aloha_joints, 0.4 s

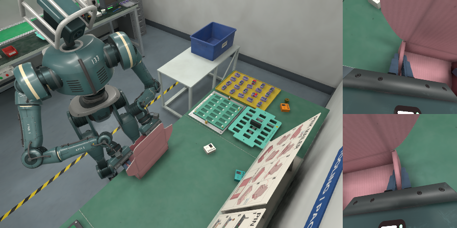R joints 41 25 -77 107 10 -71 63, 465 -12 827, 63 21 -75, 31 -95 -1, 9. L joints 0 22 -34 129 -16 -92 54, 399 187 853, 63 21 -75, 32 -95 0, 9. Torso joints 421. Base. Camera 991 -72 1755, -58 33 -74, 55 84 -6
[-0.008, 0.386, -0.593, 2.243, -0.284, -1.604, 0.947, 0.08, 0.722, 0.439, -1.340, 1.865, 0.170, -1.233, 1.098, 0.08, 0.421, 0.000, 0.000, 0.000]

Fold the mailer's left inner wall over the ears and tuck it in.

[-0.035, 0.405, -0.606, 2.167, -0.296, -1.508, 1.002, 0.06, 0.712, 0.428, -1.352, 1.835, 0.152, -1.222, 1.105, 0.07, 0.419, 0.000, 0.000, 0.000]
